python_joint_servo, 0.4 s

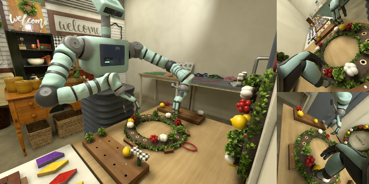R joints 31 41 -61 134 46 -92 75, 315 -58 92, 0 0 -100, 81 58 0, 43, tips 13 11 104, 18 67 105, 3 67 105. L joints 53 46 -57 85 106 -63 -23, 495 122 92, 0 0 -100, -23 97 0, 43, tips 13 -11 104, 18 -66 105, 3 -67 105. Torso joints 328. Base. Camera 824 -510 396, -68 68 -27, 71 71 0
right.servo_j([0.548, 0.720, -1.064, 2.331, 0.798, -1.603, 1.304])
right.gripper.move(0.043)
right.move_thumb(0.013, 0.011, 0.104)
right.move_index(0.018, 0.067, 0.105)
right.move_middle(0.003, 0.067, 0.105)
left.servo_j([0.920, 0.800, -1.001, 1.489, 1.856, -1.093, -0.409])
left.gripper.move(0.043)
left.move_thumb(0.013, -0.011, 0.104)
left.move_index(0.018, -0.066, 0.105)
left.move_middle(0.003, -0.067, 0.105)
torso.move(0.328)
base.move(0.000, 0.000, 0.000)

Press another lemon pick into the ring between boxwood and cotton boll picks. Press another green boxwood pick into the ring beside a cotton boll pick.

right.servo_j([0.466, 1.060, -0.958, 2.421, 0.845, -1.283, 1.095])
right.gripper.move(0.044)
left.servo_j([0.722, 1.110, -0.975, 1.928, 1.631, -0.921, -0.108])
left.gripper.move(0.044)
left.move_index(0.018, -0.067, 0.105)
